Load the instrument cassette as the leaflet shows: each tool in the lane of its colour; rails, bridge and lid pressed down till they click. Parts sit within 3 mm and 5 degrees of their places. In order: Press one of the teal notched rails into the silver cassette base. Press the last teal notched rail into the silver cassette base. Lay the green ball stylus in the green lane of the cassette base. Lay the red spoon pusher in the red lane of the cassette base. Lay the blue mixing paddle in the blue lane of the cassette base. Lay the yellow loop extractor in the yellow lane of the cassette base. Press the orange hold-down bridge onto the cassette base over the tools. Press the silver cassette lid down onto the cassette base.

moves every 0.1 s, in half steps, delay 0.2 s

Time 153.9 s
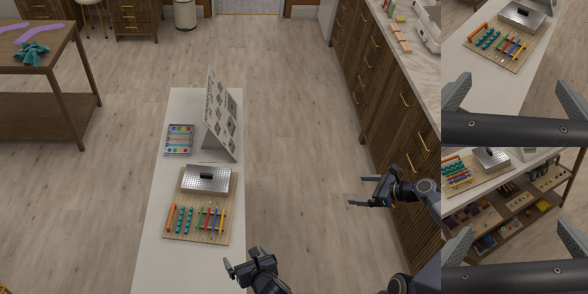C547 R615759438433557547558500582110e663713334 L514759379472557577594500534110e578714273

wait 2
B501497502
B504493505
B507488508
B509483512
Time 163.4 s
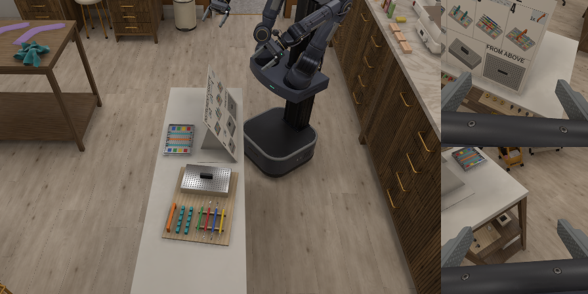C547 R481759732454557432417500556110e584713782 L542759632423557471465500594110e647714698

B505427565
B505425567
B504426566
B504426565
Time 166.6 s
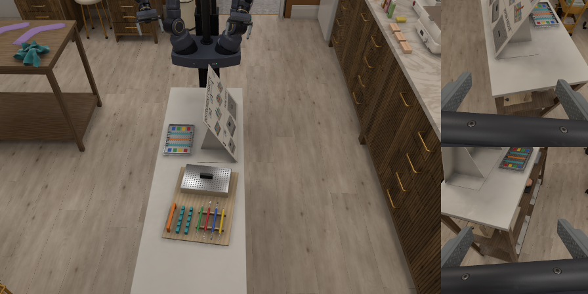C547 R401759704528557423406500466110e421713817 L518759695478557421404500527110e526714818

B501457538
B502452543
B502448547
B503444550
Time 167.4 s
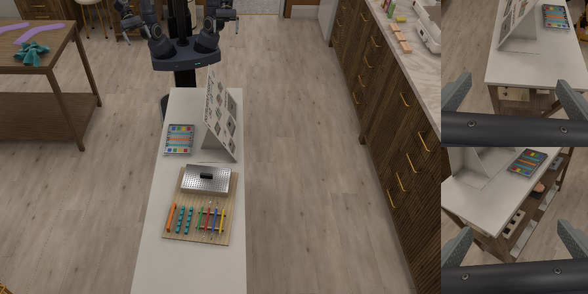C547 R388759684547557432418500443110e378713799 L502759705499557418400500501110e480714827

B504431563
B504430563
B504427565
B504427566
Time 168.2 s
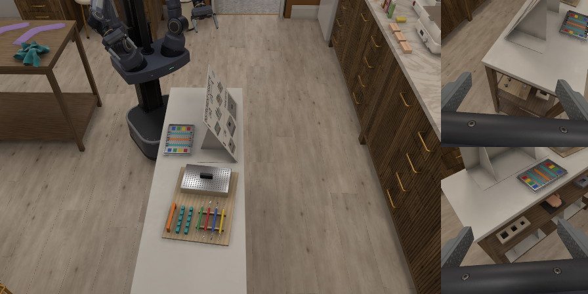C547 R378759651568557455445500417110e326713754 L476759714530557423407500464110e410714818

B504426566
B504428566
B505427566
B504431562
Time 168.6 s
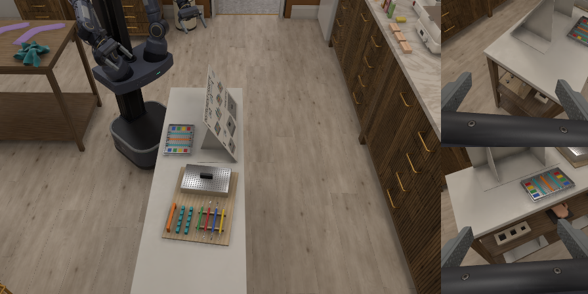C547 R377759632576557470463500407110e306713723 L461759713544557431416500446110e375714802

B504431562
B504434560
B504435559
B503438556
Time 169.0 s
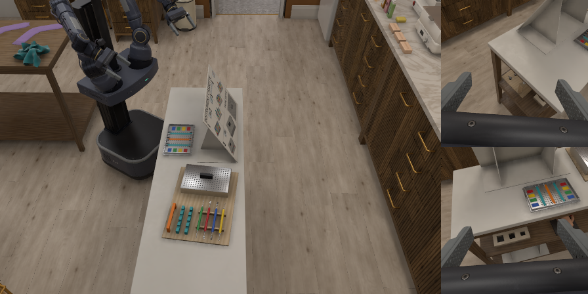C547 R381759615581557485481500402110e294713690 L448759711557557441428500431110e346714781

B502443551
B502446549
B502449546
B502452543
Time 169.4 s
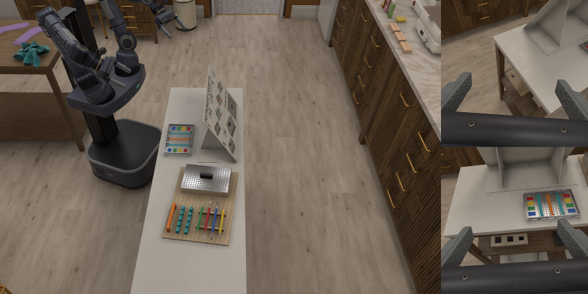C547 R387759600582557499498500400110e288713659 L436759706566557451441500419110e324714759

B502457538
B502461535
B501466531
B500470527
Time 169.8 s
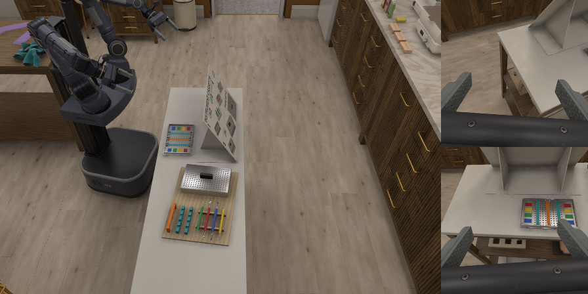C547 R393759590581557510512500401110e288713635 L428759701572557461452500412110e310714738

B500474523
B501479519
B501485514
B500489510
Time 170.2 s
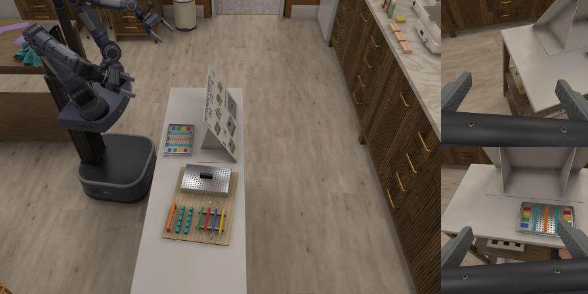C547 R398759584580557517520500402110e289713620 L423759698575557467460500409110e303714725

B500494505
hold
hold
hold
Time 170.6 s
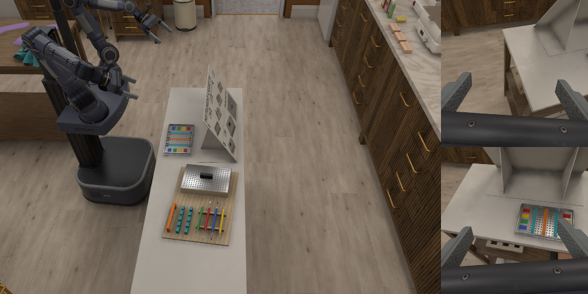C547 R400759581580557519523500403110e290713614 L422759696576557469463500407110e300714719

hold
hold
B500499500
B501494501
B502488501
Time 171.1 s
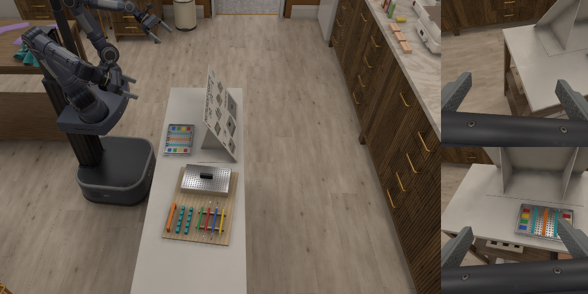C547 R400759582580557519523500403110e290713614 L422759696576557469463500407110e300714719

B503482501
B505476502
B506470503
B506465503
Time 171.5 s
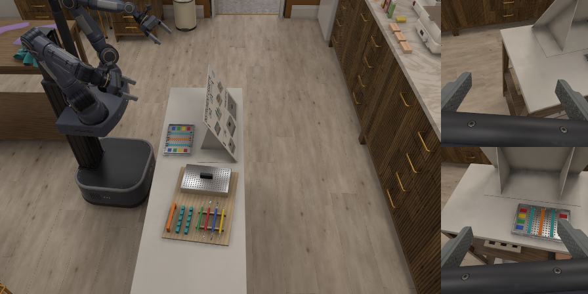C547 R400759579580557519523500403110e290713610 L422759693576557469463500407110e300714715

B507459503
B509454504
B510449505
B510445505
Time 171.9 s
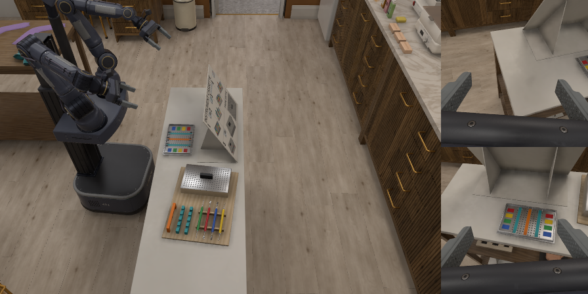C547 R402759563580557520524500403110e291713594 L423759678576557470464500407110e301714699

B511441505
B512438505
B512435505
B512431506
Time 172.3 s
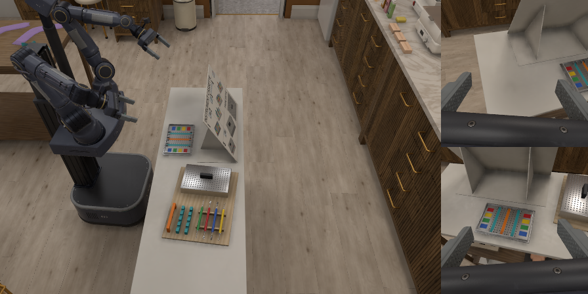C547 R405759540579557521525500403110e294713570 L424759656577557471465500406110e302714675

B513431506
B513430506
B513429506
B513429506
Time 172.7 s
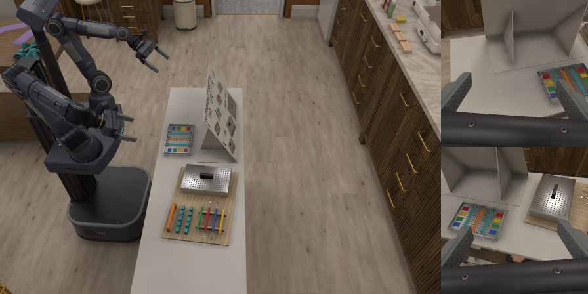C547 R409759512579557522527500404110e298713540 L426759627577557472467500406110e304714645

B514428507
B514430506
B513429506
B512433506
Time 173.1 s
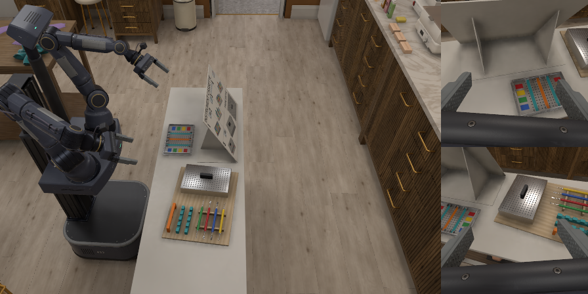C547 R414759482578557524529500404110e302713508 L429759598578557474468500405110e306714613

B512435506
B512437505
B511441505
B510445505
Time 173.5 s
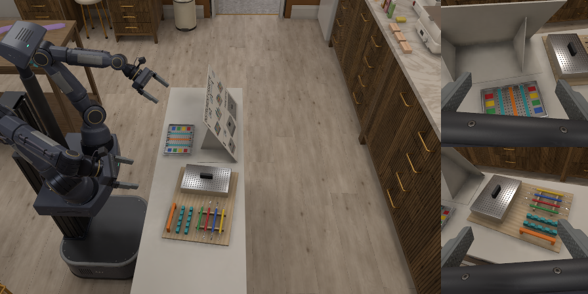C547 R419759454578557525531500405110e307713477 L432759570578557475470500405110e309714583

B510449504
B509453504
B508458504
B506464503
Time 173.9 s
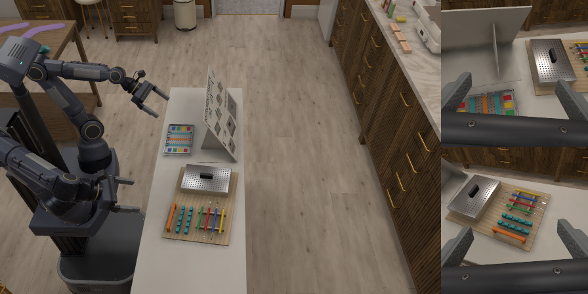C547 R424759430578557527532500405110e311713453 L435759547579557477472500404110e312714558

B505469502
B505475502
B504481502
B502487501
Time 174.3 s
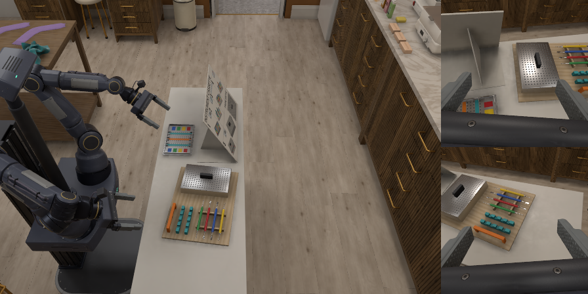C547 R427759415577557527533501406110e314713436 L437759531579557477472500404110e314714542

B501494501
hold
hold
hold
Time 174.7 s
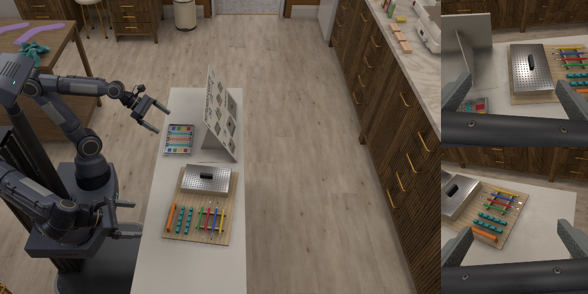C547 R428759409577557528533501406110e315713430 L438759525579557478473500404110e314714536

hold
L507510474500514502460
L514522448501530504460
L521534424503542505460
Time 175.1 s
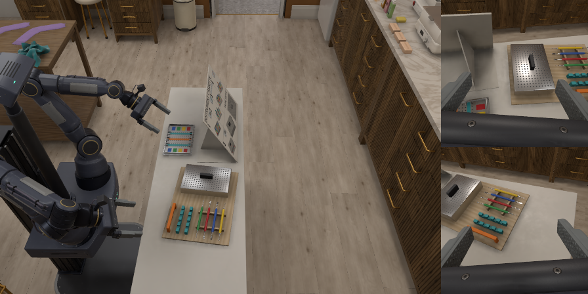C547 R428759410577557528533500406110e315713430 L438759526579557478473500404110e314714536

L525544405506554507500
L526548399506560509460
L526550397506560507460
L525556395506562507460
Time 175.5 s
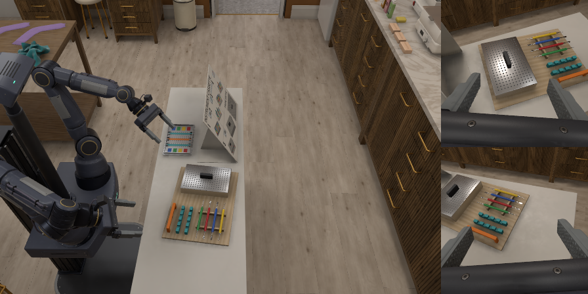C547 R428759410577557528533500406110e315713430 L442766510566561457445500416080e329711549

L523558395507562505473
L524560397509562504500
L524564397509562502500
L523572401509560502500
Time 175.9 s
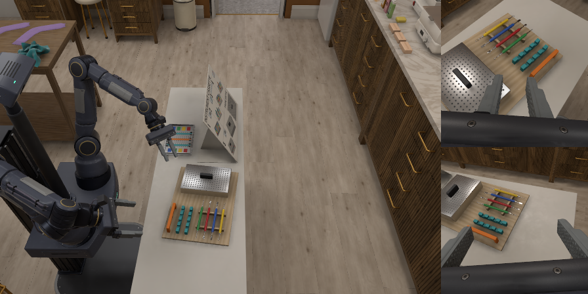C547 R429759410577557528533500406110e315713430 L447777490541566437416500445030e361715562

L522576408509558502500
L519578423508550500500
L514578438506540499500
L507562464502522500500e560552473
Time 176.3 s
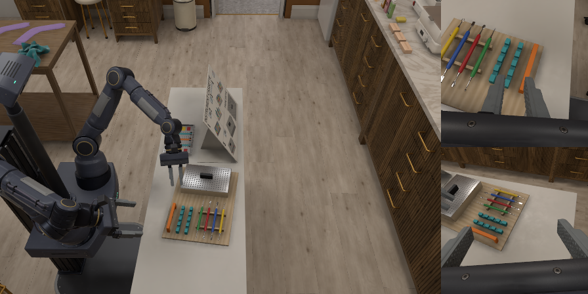C547 R429759410577557527533500406110e315713430 L453794466504572431400500494024e396729558

L501544484502510500500
L500520498
L500506500500500498500
hold
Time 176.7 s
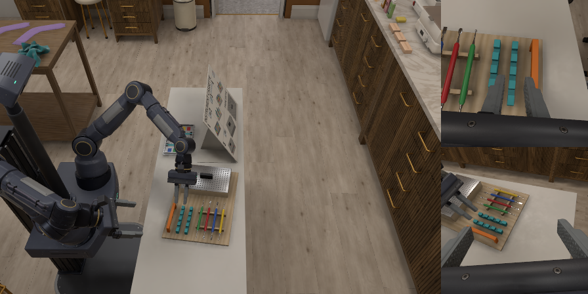C547 R429759410577557528533500406110e315713430 L456808457490574434401499514024e410740551

L498498500
hold
hold
L496496501
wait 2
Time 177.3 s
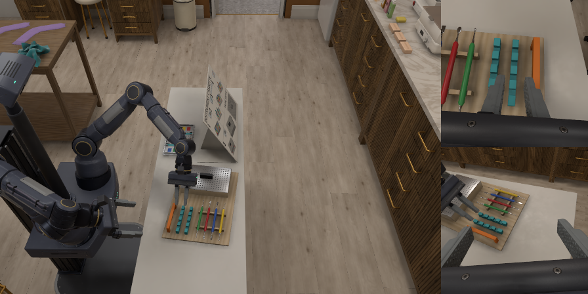C547 R429759410577557528533500406110e315713430 L456809457491574434401500514024e411740551

hold
L496516482
L495536464
L493548456
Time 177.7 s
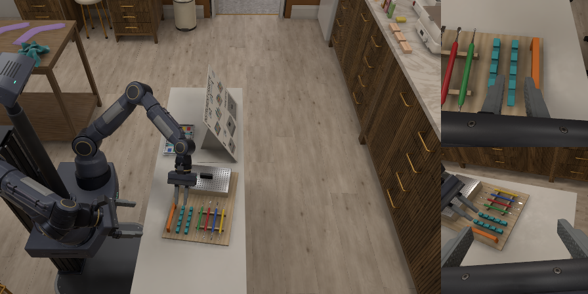C547 R429759410577557528533500406110e315713430 L455808456491574434401500514024e410740551

L494546460
L495540475
L496532489
L497516496
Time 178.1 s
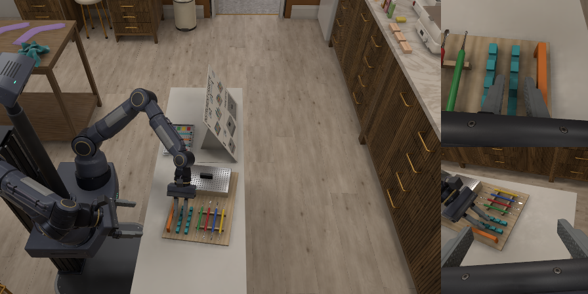C547 R429759410577557528533500406110e315713430 L454819448491574434401500514024e415744545

L498504498
L498498500
hold
L498498500500500500476
L498498500
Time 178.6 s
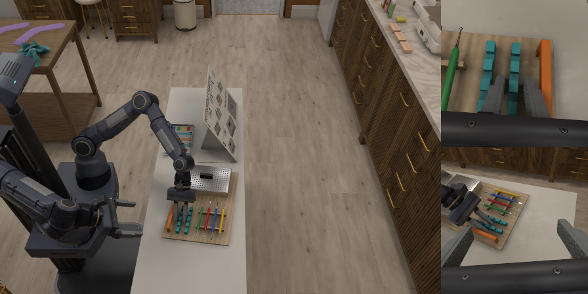C547 R429759410577557528533500406110e315713430 L454822447491574434401500514024e417747543

hold
hold
hold
hold
hold
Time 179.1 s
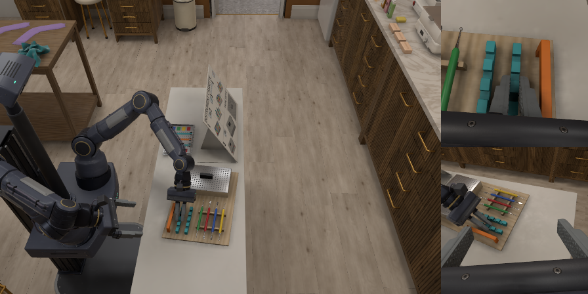C547 R429759410577557528533500406110e315713430 L454822447491574434401500514011e417746543

hold
L499470506500498500500
L497444517500494500500
L496434550500482500500e452450543
L495440585502468500500e429440563
L492454612502458500500
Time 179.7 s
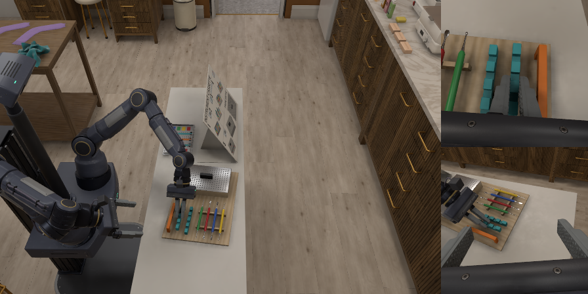C547 R429759410577557528533500406110e315713430 L454816448492574434401500512011e414743545

L491470624502452502500
L492484628502452502500
L493492628502452502500
L493498628502452502500
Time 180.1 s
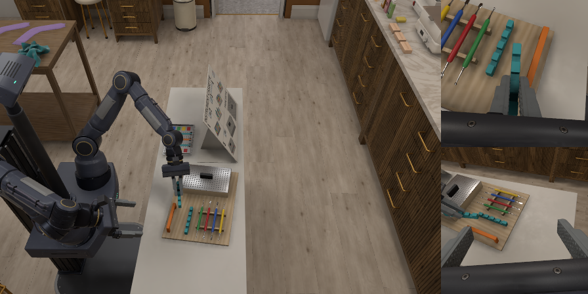C547 R429759410577557528534500406110e315713430 L453806471512575435402500482011e395729558

L492500630502452502500
L491504635502450502500
L489506635502450502500
L489510635502450502500
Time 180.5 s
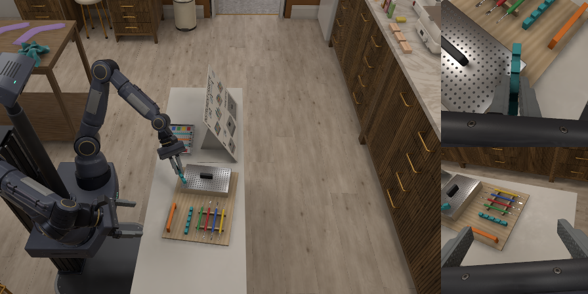C547 R429759410577557528533500406110e315713430 L452805499533576445415500448011e374720565

L490512633502452502500
L490514631502452502500
L488516631503450504500
L488516631503452504500
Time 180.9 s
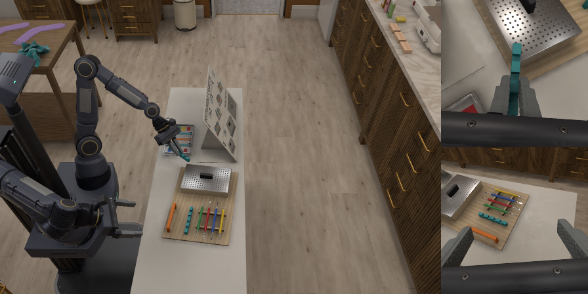C547 R429759410577557528533500406110e315713430 L450807528551577461440500420011e359716564

L486520633502452502500
L486522623502454502500
L488522609500460502500
L490520580500472502500
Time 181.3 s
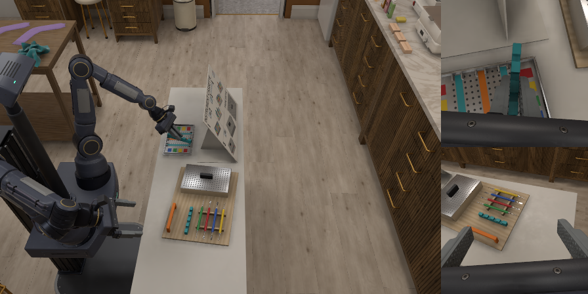C547 R429759410577557528533500406110e315713430 L448811557559579483472500404011e354714562

L494518548502482502500
L496510521
L499502504500498500500
hold
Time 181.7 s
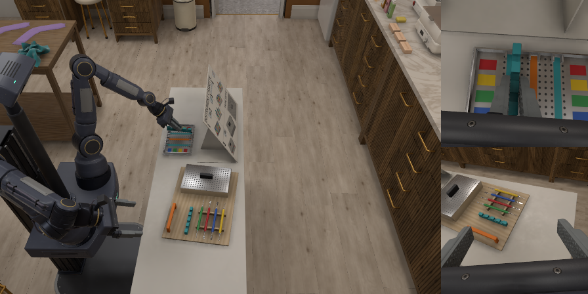C547 R429759410577557528533500406110e315713430 L446816575561579497495500400011e355715564

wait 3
L500498498
hold
L500500498
hold
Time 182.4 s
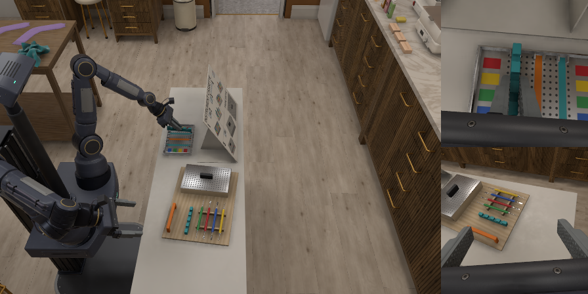C547 R429759410577557528533500406110e315713430 L446816575561580497496500400011e355715564

L500498498
hold
L498502500e498504509
L498510502
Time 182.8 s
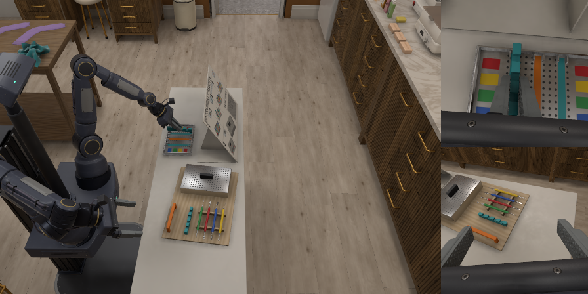C547 R429759410577557528533500406110e315713430 L446816575561580497496500400011e356715564

L498514502500500498500
L500512498
L500510500
L504504499
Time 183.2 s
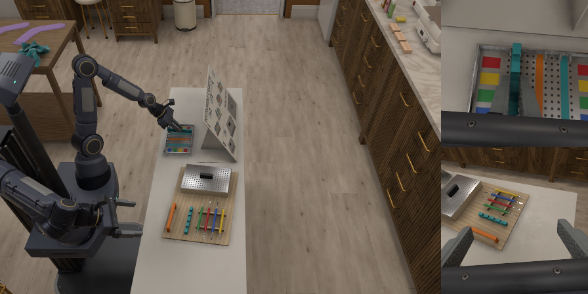C547 R429759410577557528533500406110e315713430 L446819576561579497496500400011e356716567

L506500499502500498500
L502502500501500494500
L500506498500500490500
L500508498500500490500
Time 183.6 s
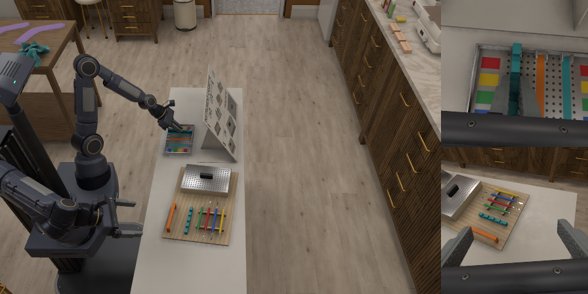C547 R429759410577557528533500406110e315713430 L447820576562578498496500400011e357717568

L498508500498500492500
L498510498
L498512498
L498512498
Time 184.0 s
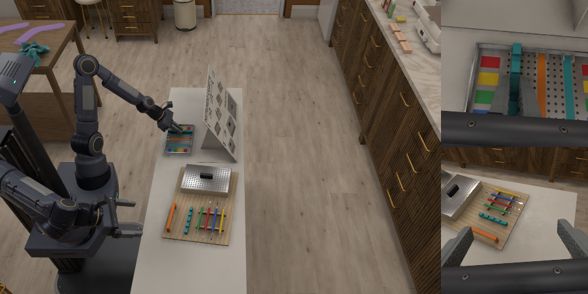C547 R429759410577557528533500406110e315713430 L446822576567574497496500400011e354721574

L498514498
hold
hold
L498508498
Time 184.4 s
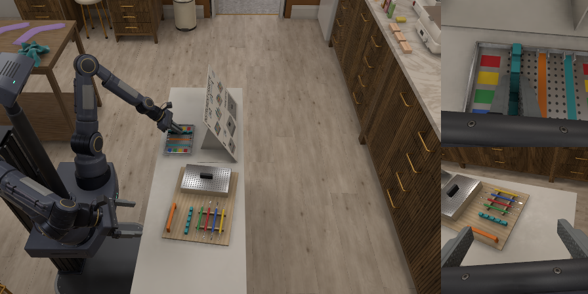C547 R428759410577557528533500406110e315713430 L446822576568573497496500400011e353722577

L498502498
L498500498
hold
hold
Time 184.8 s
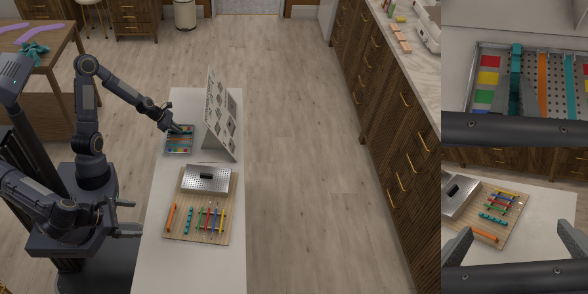C547 R429759410577557528533500406110e315713430 L446822576568574497496500400011e353722577

hold
hold
L498500498500500500514
hold
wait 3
